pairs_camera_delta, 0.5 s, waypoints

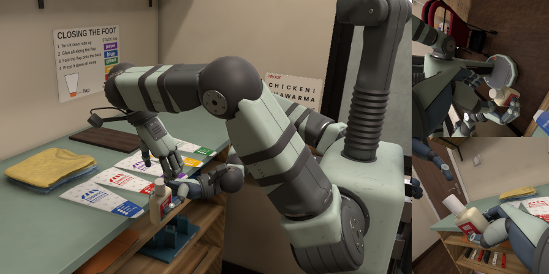R -110 160 895, -51 55 -66, -86 -37 36, 22, tips 12 18 104, 17 53 105, 4 54 105, -10 54 102. L -102 71 818, -5 73 68, -74 -48 47, 49, tips 13 -9 104, 17 -70 105, 4 -70 105, -11 -70 103. Base. Camera 1331, 4 -94 -35

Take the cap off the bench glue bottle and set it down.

R: position x=+0 y=+0 z=+0 grip=-15 thumb thumb_x=+5 thumb_y=+32 thumb_z=-12 index index_x=-1 index_y=-15 index_z=-5 middle middle_x=+0 middle_y=-8 middle_z=-3 ring ring_x=+0 ring_y=-5 ring_z=-2 | L: position x=+0 y=+16 z=+16 rotation rx=-0.5 ry=-0.3 rz=+0.3 grip=+1 thumb thumb_x=+0 thumb_y=+0 thumb_z=+0 index index_x=+0 index_y=+0 index_z=+0 middle middle_x=-1 middle_y=+0 middle_z=+0 ring ring_x=+0 ring_y=+0 ring_z=+0 | base forward=+0 left=+0 turn_left=+0.0
